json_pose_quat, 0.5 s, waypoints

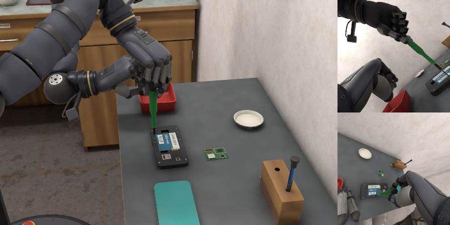R 419 -97 1022, -3 -11 -99, 93 -37 1, 3, tips 19 34 124, 19 58 125, 6 45 63, -10 43 56, -22 42 50. L 414 21 962, 84 25 -49, -51 3 -86, 0, tips 21 -44 80, 18 -48 125, 6 -43 74, -10 -40 67, -22 -39 60. Base. Camera 509 -868 1489, -6 83 -56, 100 7 -1
{"right": {"position": [0.419, -0.097, 1.022], "rotation": [0.037, 0.826, 0.561, -0.046], "gripper": 0.003, "thumb": [0.019, 0.034, 0.124], "index": [0.019, 0.058, 0.125], "middle": [0.006, 0.045, 0.063], "ring": [-0.010, 0.043, 0.056], "little": [-0.022, 0.042, 0.050]}, "left": {"position": [0.414, 0.021, 0.962], "rotation": [0.429, -0.644, 0.574, -0.267], "gripper": 0.000, "thumb": [0.021, -0.044, 0.080], "index": [0.018, -0.048, 0.125], "middle": [0.006, -0.043, 0.074], "ring": [-0.010, -0.040, 0.067], "little": [-0.022, -0.039, 0.060]}, "base": [0.000, 0.000, 0.000]}

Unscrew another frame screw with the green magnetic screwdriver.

{"right": {"position": [0.419, -0.097, 1.023], "rotation": [0.037, 0.826, 0.561, -0.047], "gripper": 0.000, "thumb": [0.021, 0.054, 0.117], "index": [0.020, 0.040, 0.117], "ring": [-0.011, 0.042, 0.056]}, "left": {"index": [0.017, -0.048, 0.124], "middle": [0.006, -0.043, 0.075]}}
